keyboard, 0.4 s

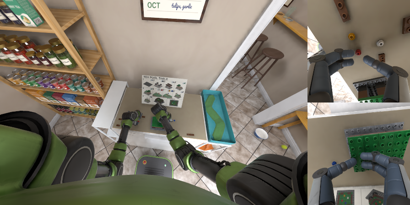R 97 873 353, 0 100 0, -99 0 12, 8, tips 0 -13 129, 12 12 130, -12 12 130. L -147 912 378, 0 100 0, 50 0 87, 19, tips 0 18 130, 12 -18 131, -12 -17 131. Base. Camera 946, 0 84 54, 100 0 0

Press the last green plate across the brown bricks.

R> f13 x3 thumb 0 -1 0 index 0 0 1 middle 0 0 1 L> x1
